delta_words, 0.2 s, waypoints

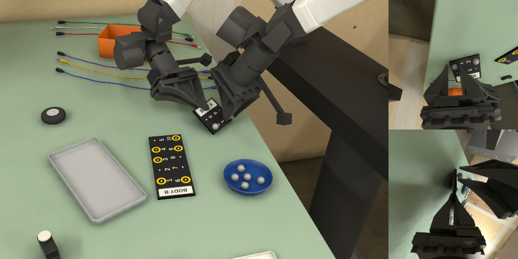R 38 529 783, 47 49 -73, 40 -86 -32, 5. L 100 539 770, -39 86 32, -74 -9 -67, 26. Camera 563, 2 60 80, 100 -3 0

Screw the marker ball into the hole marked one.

R close 5 L right 2 tipaway 9 ccw 21 tipright 8 close 1
